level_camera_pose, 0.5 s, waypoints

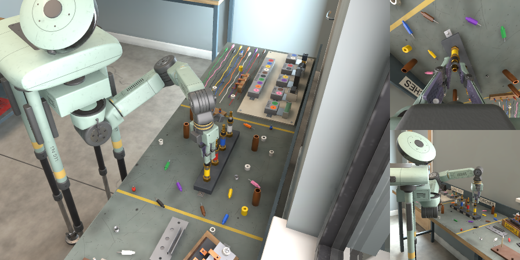R 42 850 879, 9 99 8, -67 0 74, 17. Base. Camera 1854, 0 64 77, 100 0 0
R510713470509599508433500574017 B500500500

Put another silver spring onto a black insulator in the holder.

R511714470501600501433500574012
